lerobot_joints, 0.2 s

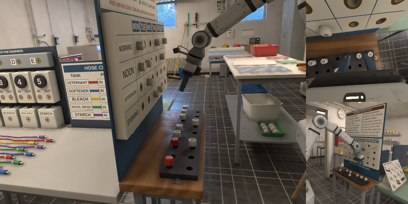R joints 4 19 105 -2 33 -8, 641 -50 1018, 40 -5 -92, 6 -100 8, 44. Torso joints 462. Camera 400 917 1249, 36 -89 -28, -93 -36 -7
{"j1.pos": 4.5, "j2.pos": 19.1, "j3.pos": 104.8, "j4.pos": -1.8, "j5.pos": 32.6, "j6.pos": -7.5, "grip.pos": 40, "t1.pos": 462.1}

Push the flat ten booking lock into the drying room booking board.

{"j1.pos": 5.6, "j2.pos": 25.5, "j3.pos": 99.4, "j4.pos": -1.0, "j5.pos": 41.3, "j6.pos": -9.9, "grip.pos": 40, "t1.pos": 462.0}
